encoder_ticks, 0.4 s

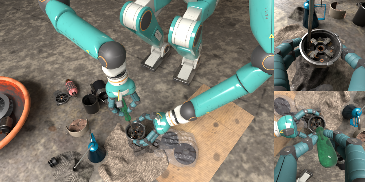R joints 99 28 -69 86 55 -81 130, 523 61 250, 1 10 -99, 62 -78 -7, 12, tips 0 -10 144, 12 16 146, -12 22 147. L joints 57 42 -62 69 45 14 80, 503 84 78, 53 -67 -51, -79 -61 -1, 72, tips 0 48 146, 12 -42 147, -12 -42 147. Torso joints 18. Camera 828 325 846, -51 -36 -78, -54 84 -4
3177,2365,1265,3032,2674,1126,3531,12,0,-10,144,12,16,146,-12,22,147,2699,2524,1339,2836,2559,2212,2962,72,0,48,146,12,-42,147,-12,-42,147,18

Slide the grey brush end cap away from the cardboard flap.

3240,2236,1234,2873,2679,1051,3547,0,0,17,128,12,-6,136,-12,-6,135,2697,2525,1342,2839,2559,2211,2959,58,0,13,139,12,-12,141,-12,-13,141,18
